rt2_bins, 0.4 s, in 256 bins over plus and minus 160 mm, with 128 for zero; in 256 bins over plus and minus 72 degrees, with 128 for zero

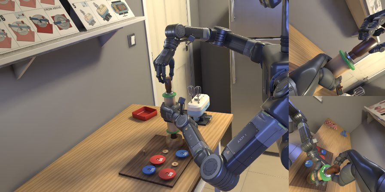R 471 -131 351, 0 -1 -100, 46 89 -1, 30, tips 15 24 124, 24 69 125, 6 69 125, -10 40 62, -22 40 55. L 469 -167 217, -4 -100 0, -100 4 0, 5, tips 15 -32 122, 21 -57 123, 5 -45 119, -12 -52 120, -27 -82 110. Base. Camera 196 1092 751, 29 -89 -35, -96 -26 -12

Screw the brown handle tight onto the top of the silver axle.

0 128 129 128 129 128 199 177 128 128 128 128 128 128 128 128 128 128 128 129 128 128 128 128 128 128 128 128 128 255 128 128 128 128 128 128 128 128 128 128 128 128 128 128 128 128 128 128
